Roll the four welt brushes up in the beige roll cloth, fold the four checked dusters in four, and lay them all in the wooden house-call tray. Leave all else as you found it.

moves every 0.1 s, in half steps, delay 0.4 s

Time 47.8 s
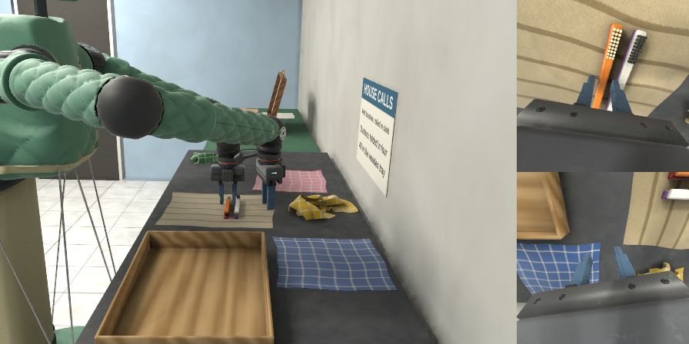C517 R507623564500600500474500597040e437535464 L475641616500600493600500500018e444584742

hold
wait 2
R498498504500496500500 L497486503
R498498507500490500500 L497474503
R498498513500484500500 L500464503
R499500514500480500500 L500462503
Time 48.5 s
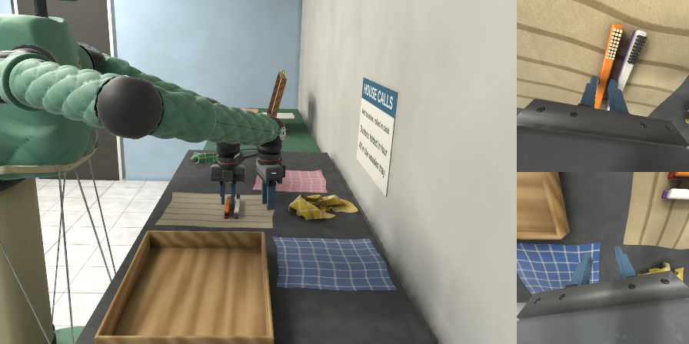C517 R507623564500600500474500597040e437535464 L475641616500600493600500500021e444584742

R499502517500476500500e520504523 L498466504
R499502520500476500503e520504523 L498476507500500500505
R497502521500474500500e518504521 L505488512
R498504523500472500495 L516494518503500500504
R498504525500472500500 L529498528
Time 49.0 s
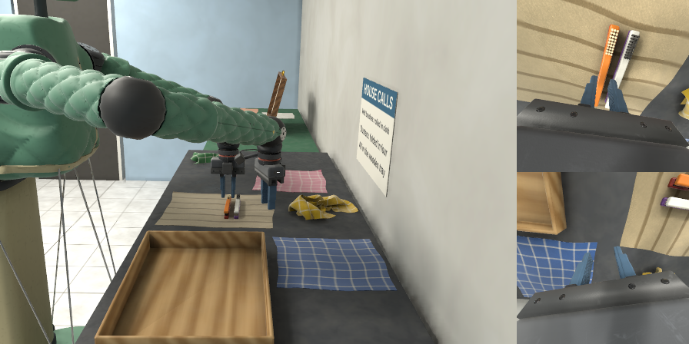C517 R507623567500600500460500592040e438535466 L475634616500600493600500500021e445581743

R498504528500470500494 L543498534503500500500
R498506531500468500500 L554498543503500500500
R499508533499466498500 L559498547504500499503
R498510534499464498500 L563500548504498499500
R498508534500464500497e526510536 L563500548504498499505
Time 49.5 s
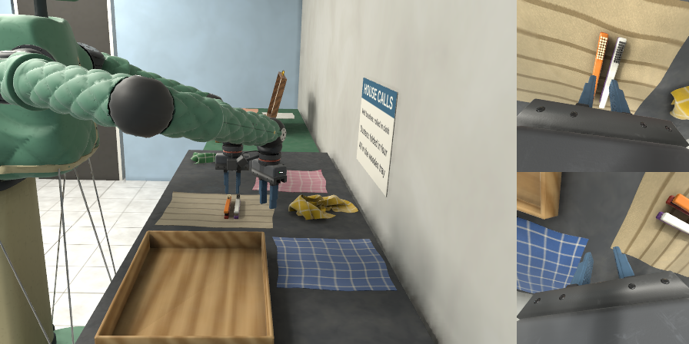C517 R507625573500600500438499579036e442535470 L481633622500600495600500500025e445578745

R496510532500464500500e526508536 L561500545504500499500
R498510531502466499500e523510533 L554498541504500499500e507488499
R497514530502468499500 L540502531e507494496
R498510525500468500500 L532496522502500499500
R496516522500468500500 L520506514
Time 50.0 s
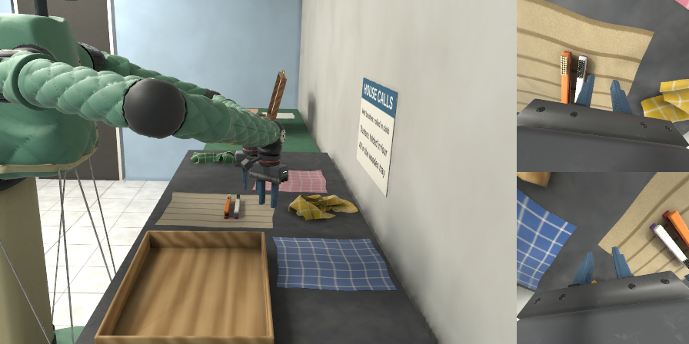C517 R508628581500600500417500555033e447536476 L498633634500600499600500500030e444574749

R497518524500468500503 L512508508500500500505
R497524524500468500500 L508514506
R497526521500468500496 L505518506
R497526518500470500500 L504520505502500499497
R497522518500474497500e515514527 L505520503
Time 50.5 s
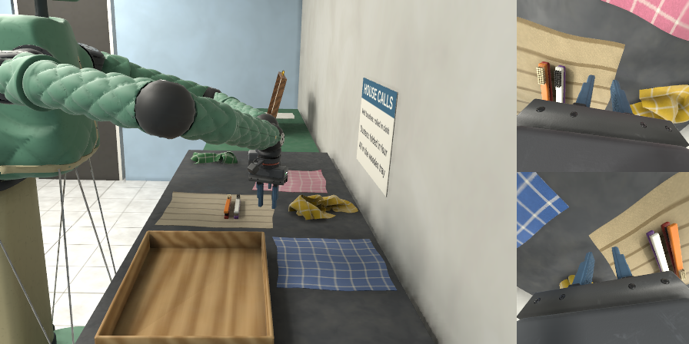C517 R507633588500600500404500528036e450539481 L506635639500600500600500501030e444573749

R496520514500478497500 L504516502
R497512508500484500500 L501510502
R498506504
L497500500
hold
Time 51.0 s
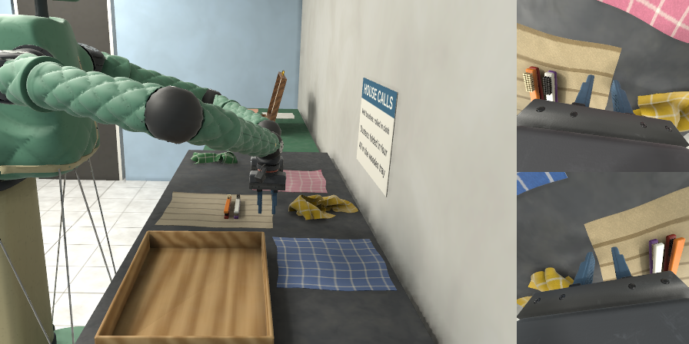C517 R507640593500600500400500503032e453542486 L508640640500600501600500501032e444575749

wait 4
R497498497 L499496498
hold
hold
hold
R496504501 L494506500
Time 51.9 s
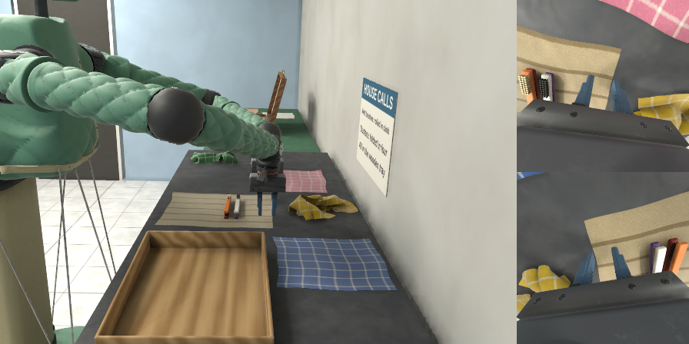C517 R507641593500600500400500500032e453542487 L508641640500600501600500501032e444575749

R494512502 L492514499
R494518502 L492518499498502501500
R496516501 L493516498
R497510500 L496512498
R497506500 L496506498
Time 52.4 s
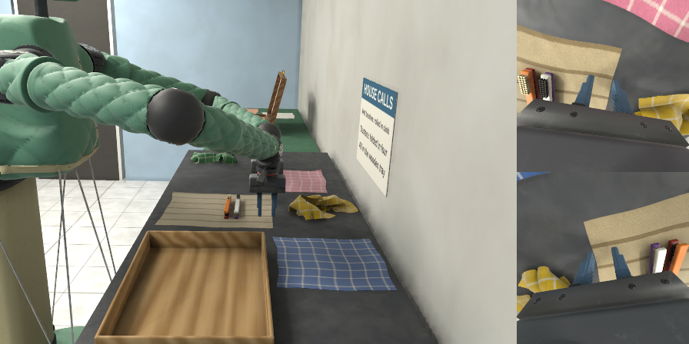C517 R507643593500600500400500500032e453543487 L507643640500600501600500501032e444576749

R497504500 L497502500
R497502500 L497502500
R497502500
L498504501
hold
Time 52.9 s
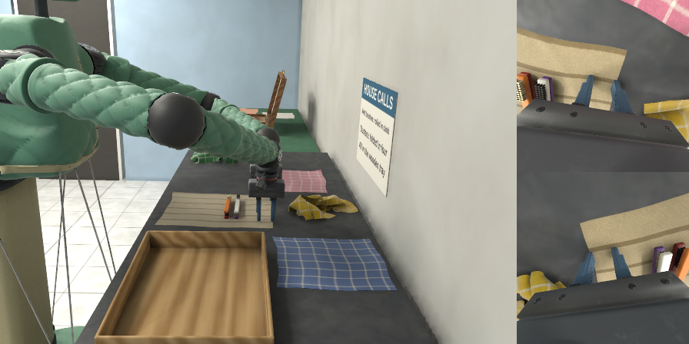C517 R506646593500600500400500500032e453545487 L507646640499600500600501500032e443578748

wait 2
R496502498500500500495 L497504500500500500495
R494502500500500500490 L496504501500500500490
R493502498 L494502500
R493502498500500500493 L493502501500500500492
R493502498
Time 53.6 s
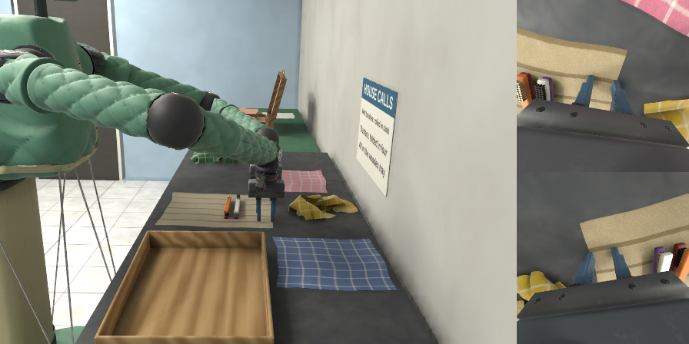C517 R506646593500600500400500500032e453545487 L507646640500600500600500500032e443578748

R494502500500500500496 L493502501501500502496
R492502499
R493502498498500501496 L494502500500500500496
R493502498 L493502501
R494502500500500500497 L493502501500500500497
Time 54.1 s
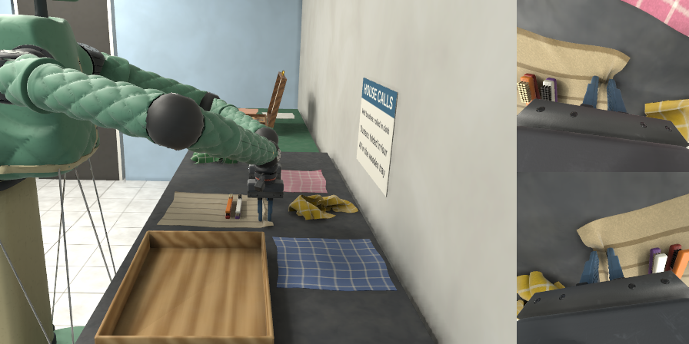C517 R506646593501600500400501500013e453545487 L506646640500600500600500500013e443578749

R494502500
R493502498 L494502500
R493502498 L493502501
R493502498
L496502501
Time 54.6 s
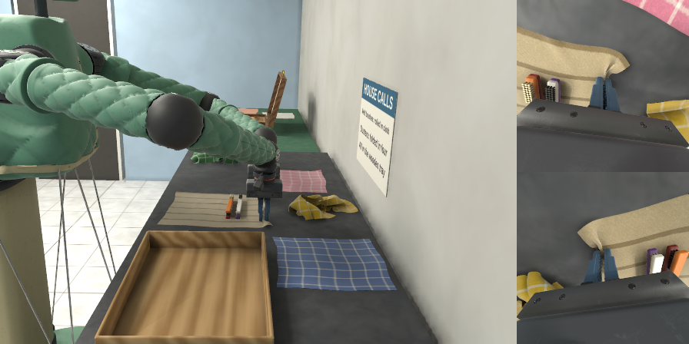C517 R505646593500600500400500499007e453546486 L505646640500600500600500500002e442578749

hold
hold
hold
hold
hold
R494494500 L496494501
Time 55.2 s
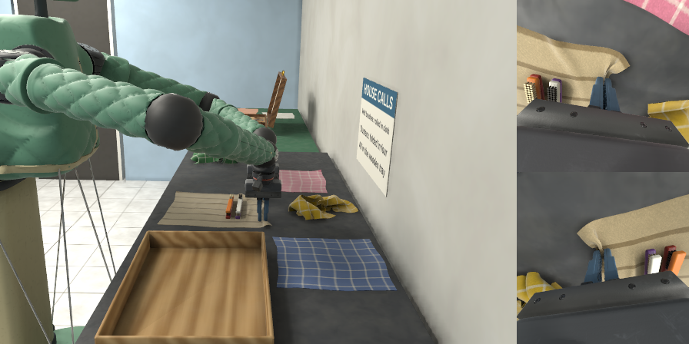C517 R504646593500600500400500499007e453546486 L504646640500600500600500500002e442578749

R493486498499500498500e505498509 L493488501
R492478499500500497500e503492503 L490478501500500497500
R487470501500500494500e500486497 L487470501500500494500
R484468500500500494500 L484468500499498493500
R483466499499500493500 L484468500499498493500e501486504
R483470499501500492500 L482470500501500492500e501486504
R482474500501500492500 L480472499501502492500
R476476500501500489500 L476476500501500489500
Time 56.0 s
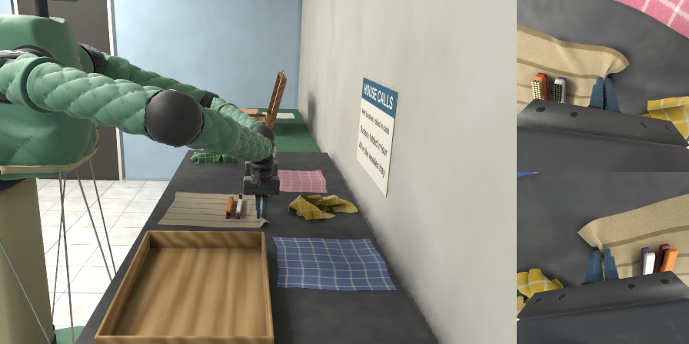C517 R502642593503600500400503500007e452542484 L503642640503600500600497500002e441577752

R473476500500500484500 L474476501501500486500
R467478499500500482500 L469478501500500482500
R463478500500500479500 L465478499500500479500
R460482500499500477500 L462480499500500476500
R463488500499500477500 L463486500500500476500
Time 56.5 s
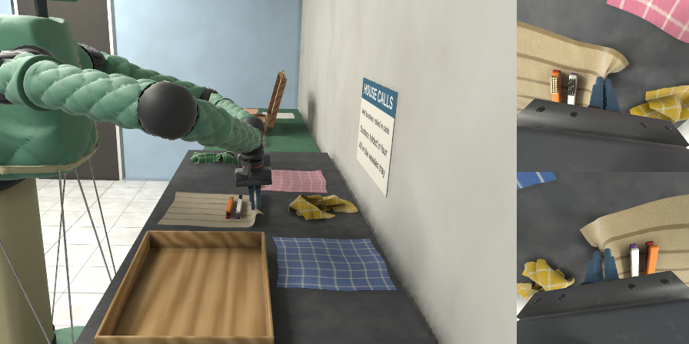C517 R497635593512599501401512499007e449538480 L498635640511599500599489500002e440573756

R465494499500500476500 L463494500500500476500
R465498499500500476500 L463500500500500476500
R462502499500500476500e496516495 L463504500500500476500
R460504500500500476500e498520501 L463504500500500476500
R463506500500500476500e500522503 L463504500500500476500
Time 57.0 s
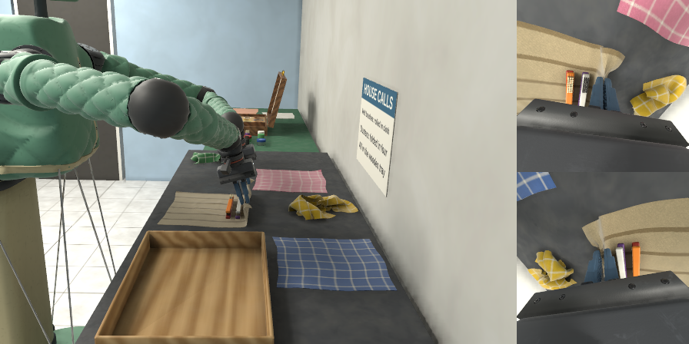C517 R489631593531595500405531499007e446538476 L489631640531595500595469500002e435574761

R469506501500500479500 L467504499500500479500
R473504500500500482500 L473504500500500482500
R480504499499500487500 L482504500499500487500
R489502499 L489502499
R496498501500500497500
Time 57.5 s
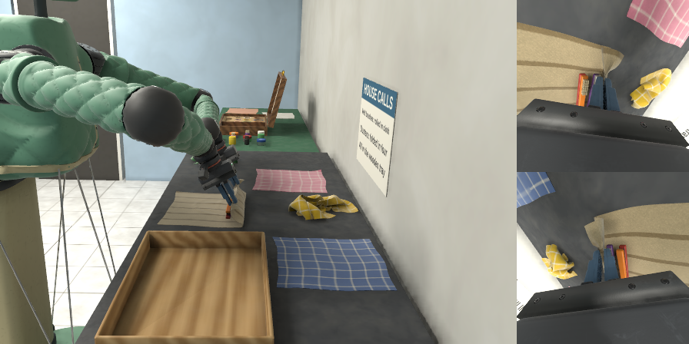C517 R480632593551586501414551500007e445542475 L480632640551586500586449500002e431578764

L497498500502500499500
hold
hold
hold
hold
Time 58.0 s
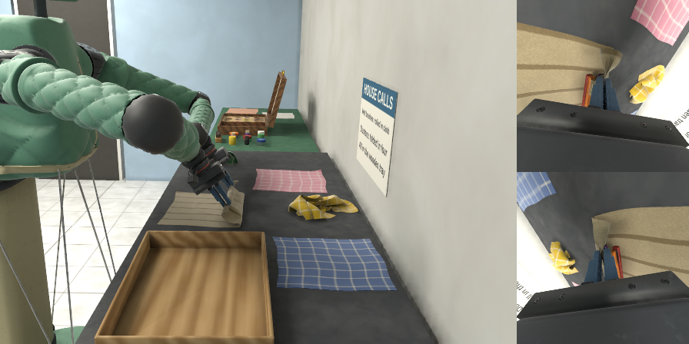C517 R476633593558582501418558500007e445545475 L477633640557582499582443500002e429580764

hold
hold
hold
hold
hold
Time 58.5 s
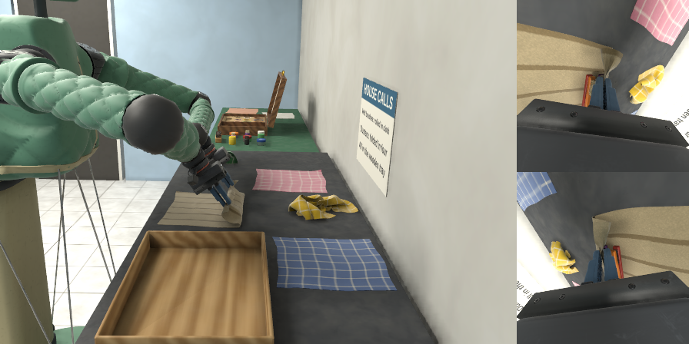C517 R476633593558582501418558499007e445545475 L477633640557582500582443500002e429580764

R492500499499500496500 L493500501499500496500
R486504499501500492500 L487502501501500492500
R480506499499500487500 L480506501501500489500
R477508498500500484500 L477506498500500484500e494510500
R476510500500500484500 L476508500500500482500
R477508501501500483500 L476508500501500483500
R479508500500500484500 L479508500500500484500
R480510499500500484500 L482508500500500484500
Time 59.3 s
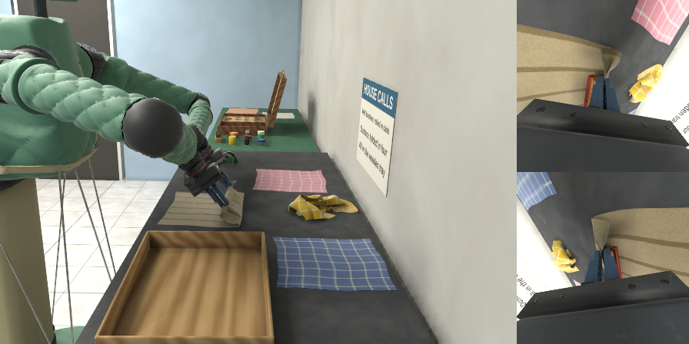C517 R474634593563578501422563499007e445549475 L474634640562578500578438500002e428582765

R484508500500500484500 L484510500501498486500
R486510499499502487500e504520507 L484512500499500487500
R487512498499500487500e503518513 L487512501499500487500
R487512501499500487500 L487512501501500489500
R487512501501500489500 L487512498501500489500
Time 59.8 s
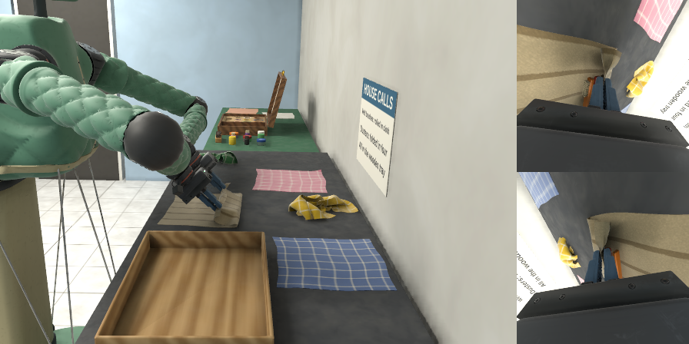C517 R469637593573568501432573499007e445556477 L469637640573568500568427500002e425587764

R489510499501500492500 L489510499501500489500
R492508499501500492500 L492506499501500492500
R494506500 L494506500500500494500
R496502498500500497500
hold
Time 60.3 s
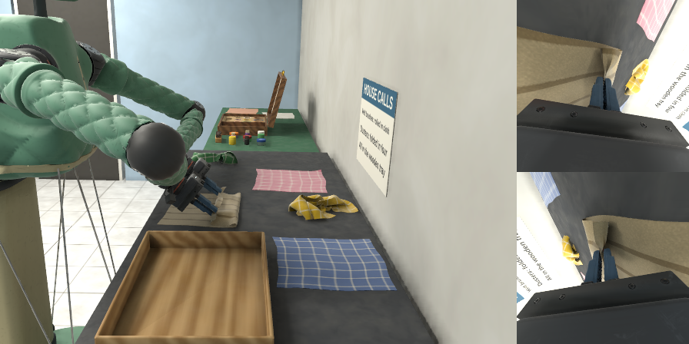C517 R466641593580560501440580500006e445561479 L466641640580560500560420500002e423592764

hold
hold
hold
hold
hold
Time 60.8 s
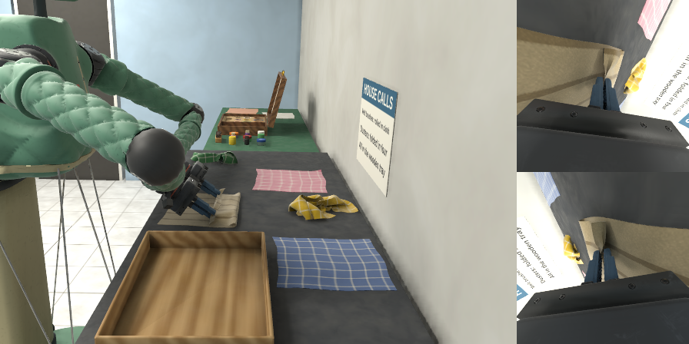C517 R465642593582557501443582500006e445563479 L465642640582557500557418500002e422593764

hold
hold
hold
hold
hold
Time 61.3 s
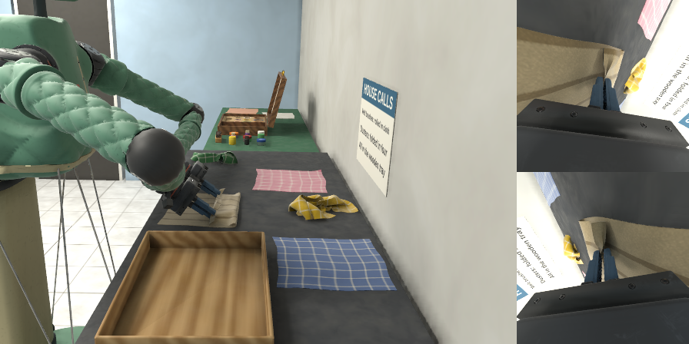C517 R465642593582557501443582500006e445563479 L465642640582558500558418500002e422593764

hold
hold
hold
hold
hold
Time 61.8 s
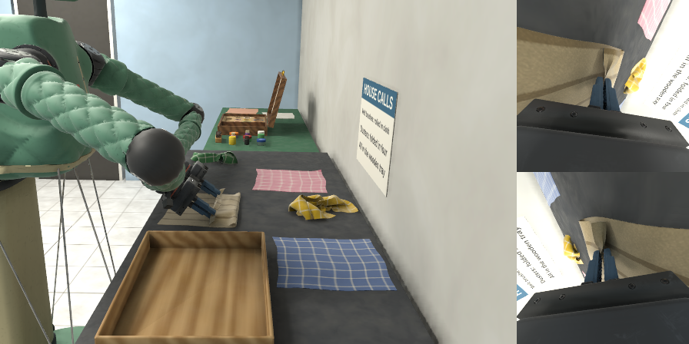C517 R465642593582557501443582500006e445563479 L465642640582558500558418500002e422593764

hold
hold
hold
hold
hold
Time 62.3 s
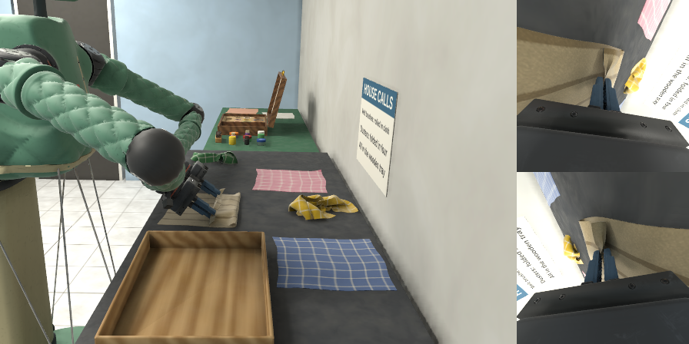C517 R465642593582557501443582500006e445563479 L465642640582558500558418500002e422593764

hold
hold
R497498500500500500503 L497496500500500500506
R497496500500500500511 L496496501500500500512
R497494500 L496494501
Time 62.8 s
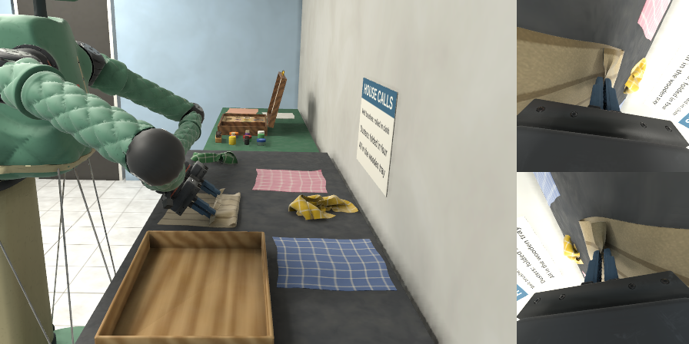C517 R465642593582557501443582500006e445563479 L465642640582558500558418500002e422593764

R496492501498500501509 L496492501501500502512
R494492500500500503500 L496492498500500503500
R494492500500500503504 L494492500500500503506
R494490500500500506500 L492490499500500506500
R490488501501500510505 L490486498501500510506
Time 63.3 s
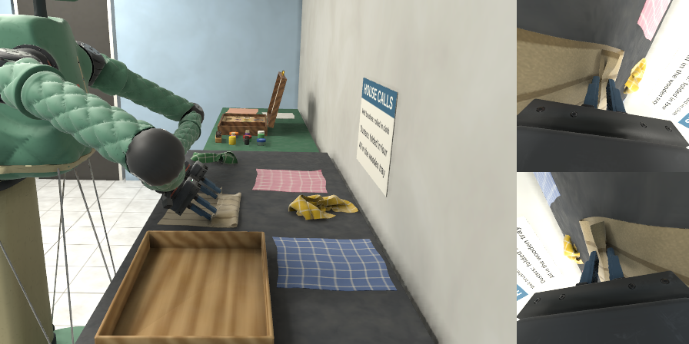C517 R465641593582557501443582500025e445562479 L465641640582558500558418500022e422592764

R489484502500500516500e502476493 L489484496500500516500
R489484502500500518505e503472495 L487484498500500518506
R489482502500500521500 L487482498498500523500
R490482501500500524507 L490482498500500524507e516474500
R494480502501500528500 L495480497500500527500
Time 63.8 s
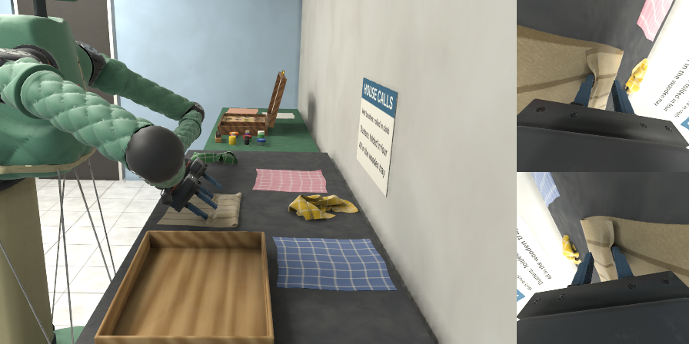C517 R463639593578562501438578500035e445560478 L464639640578563500563422500034e423591764

R500482503502500530508 L499480496499502530508
R505480503505498533500 L505480496496502532500
R511478504506496534507 L510480496493504535507
R514478504507496536500e491454481 L515480495492504536500
R515480505507496536508e494460487 L516480494492504536508
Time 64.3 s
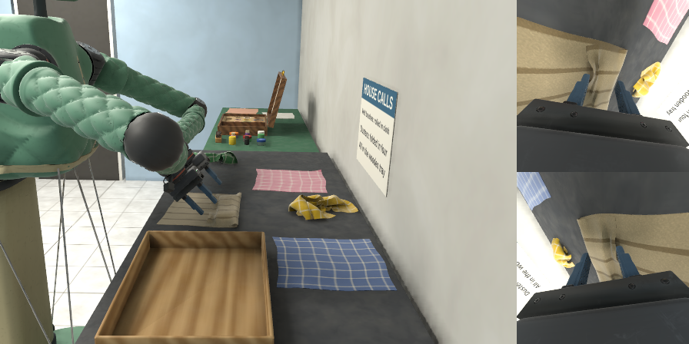C517 R462635594563578501422563500055e445552475 L462635639563578499578437500055e426585765

R517484507508496533500e495470488 L515484493491504532500
R518488506508496530504e496478493 L518488493491504529503
R517496507510498526500e499488498 L518494493491502526500
R519498510510498523503 L516498491493502525504
R520502511510498523500 L519502489491502523500
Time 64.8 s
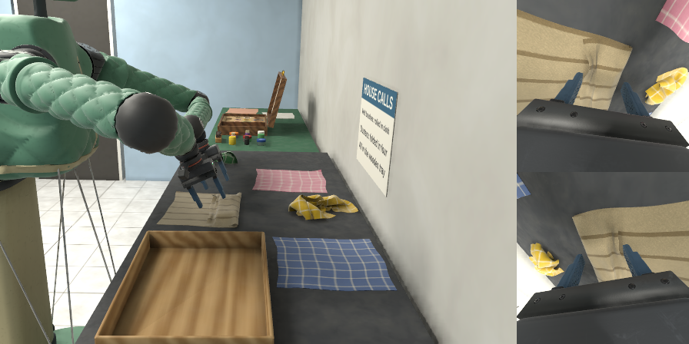C517 R465631595536593507407536500070e442541471 L465631638536593493593464500070e428578766

R520504511510498523504 L521504487491502523504
R520506511508498522500 L521506487491500521500
R518506511507500518504 L519506489493500517504
R514504509506500513500 L513504491495500512500e509502489
R509502508505500509500 L510500494495500510500
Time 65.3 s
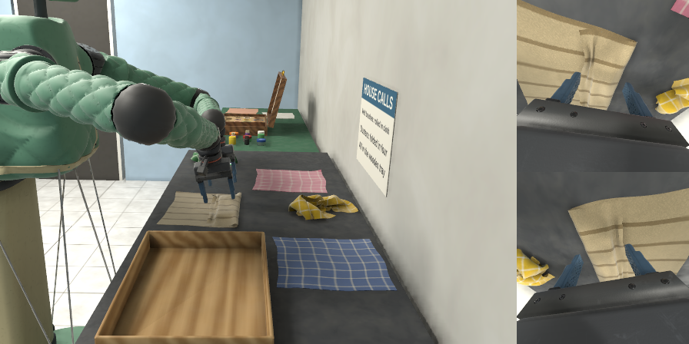C517 R471631597513598515401513500081e442540470 L471631636513598485599487500081e430577765

L505498496
L499500498
hold
hold
R500504500 L497504500
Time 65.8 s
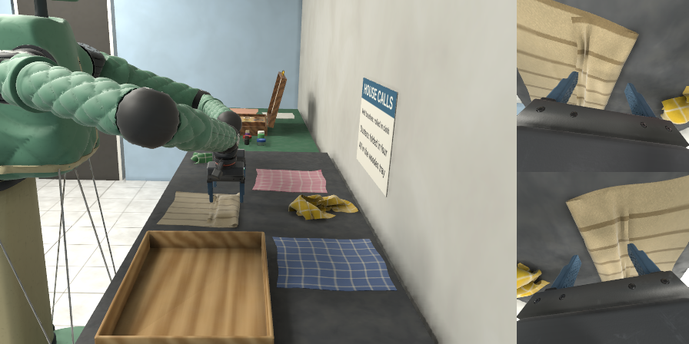C517 R475633600500598521400500500085e443541472 L475632633500598479600500500085e432577763

R500512500500500500505 L499512498500500500505
R497520500 L499520498
R497526500500500500503 L497526500500500500503
R497528500 L497530500
R497528500 L497528500
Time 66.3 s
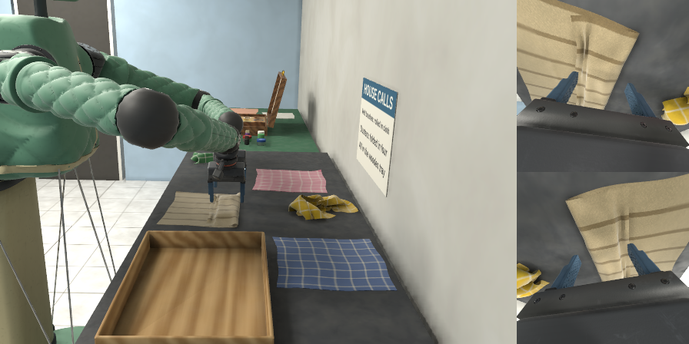C517 R476633600500598521400500500085e443542472 L475633633500598479600500500085e432578763

R496528501e510514518 L497526500
R496526501498500501500e510512515 L497524500
R498518501 L499520498
R499512498 L500512500
R499504498499500498505 L499506498499500498505
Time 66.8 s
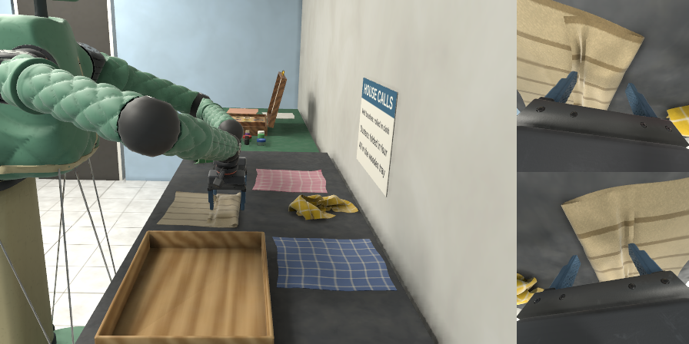C517 R475641600500598521400500500088e444546473 L475641633500598479600501500088e430582762

L497500500
hold
R497498500500500500497 L498496501502500499497
hold
L499498498500500500500
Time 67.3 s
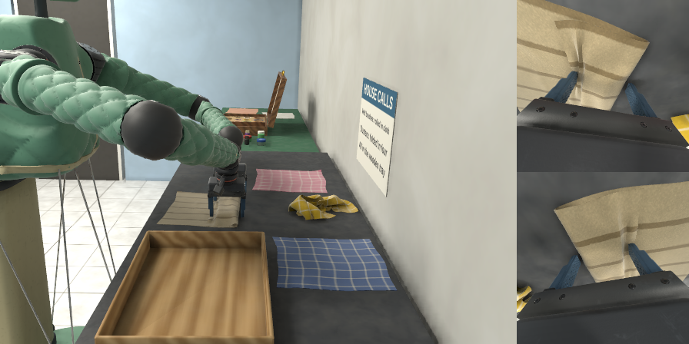C517 R475645600500598520400500500093e444548474 L475645633500598479600500500093e430584762

hold
hold
hold
R501496502500500500494 L500496500500500500494
R503496500500500500489 L503496500500500500489
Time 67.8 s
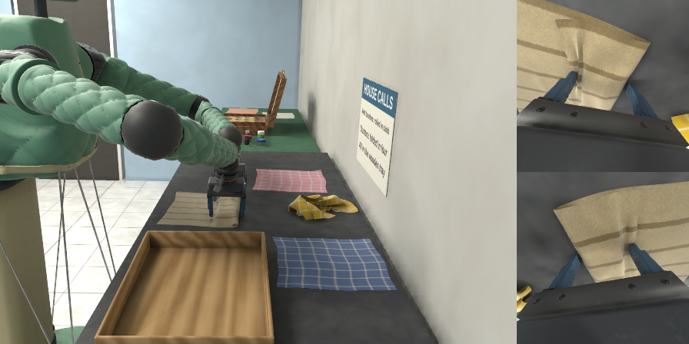C517 R475645600500598520400500500090e444548474 L475645633500598479600500500090e430584762

R504498499 L504496499
R504498499502500499495 L504498499500500500495
R504498502 L504498499
R504498502500500500494 L504498502500500500494
R503498500 L504496502
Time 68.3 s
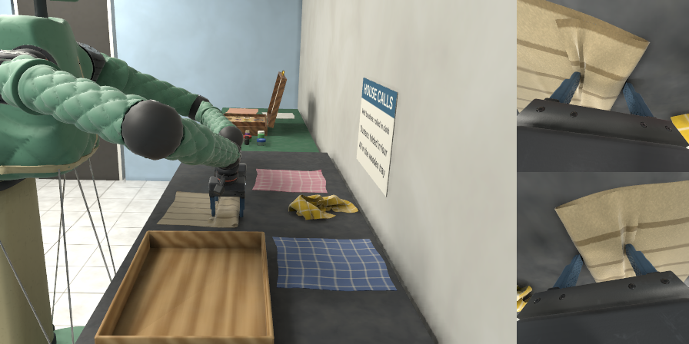C517 R476645600500598520400500499079e445548474 L476645633500598479600500500079e430583762

R504496499500500500494 L504496502500500500494
R504496499500500500495 L504498499
R506498500500500500495 L504498499502500499494
R504498502 L504498499
R503498500500500500490 L504496499500500500494
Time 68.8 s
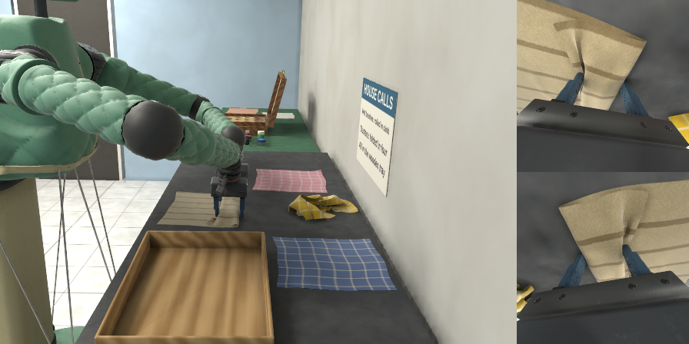C517 R478645600500598520400500499062e445548475 L477645633500598479600500500062e430583761

R503496500 L503498500
R503496500500500500492 L503498500499500498495
R503498500 L503498500
R503498500499500498493 L506496500500500500490
R504498499 L506496500
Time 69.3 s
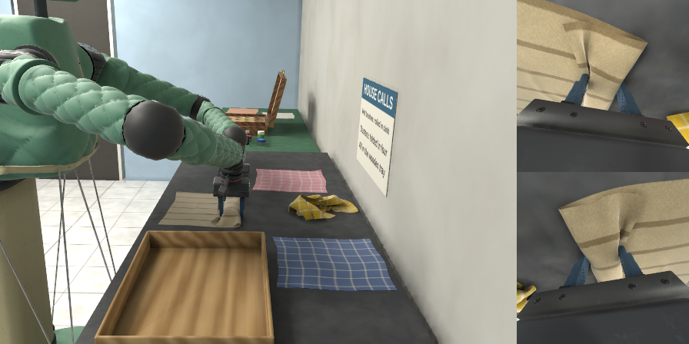C517 R479645600499598520400499499053e445548475 L479645633500598479600500500051e431583761

R504498499500500500490 L506496500500498500490
R503498500500500500490 L503498500
R503496500 L503496500
L503496500
hold
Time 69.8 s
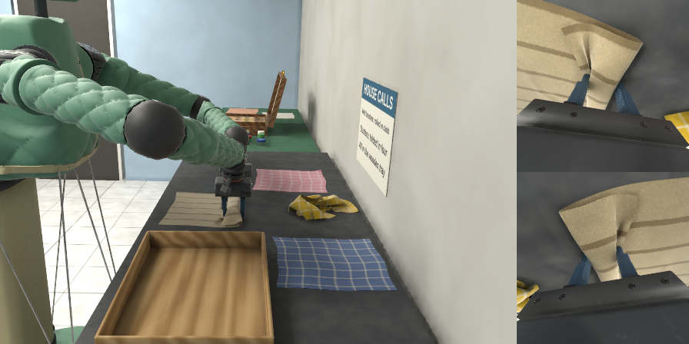C517 R481645600500598520400500500043e445548475 L481645633500598479600500500046e431583760

R497498500500498500504
hold
hold
hold
hold
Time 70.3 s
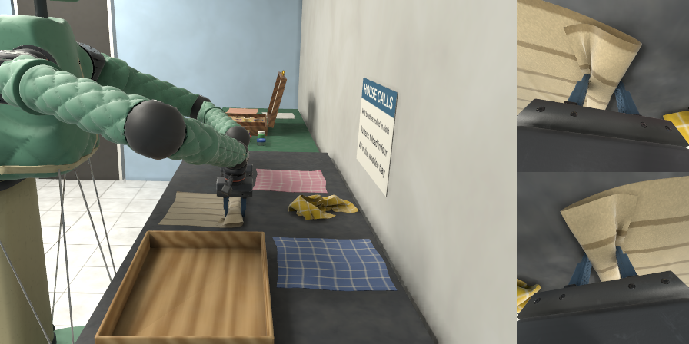C517 R482645600500598520400500500043e446548476 L481645633500598479600500500046e431583760

hold
hold
hold
hold
hold
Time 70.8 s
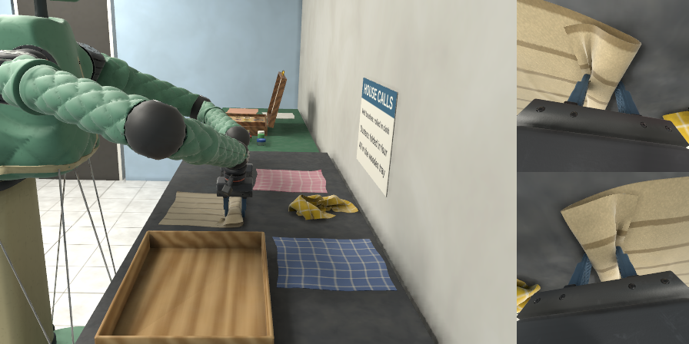C517 R482645600500598520400500500043e446548476 L481645633500598479600500500046e431583760

hold
hold
hold
hold
hold
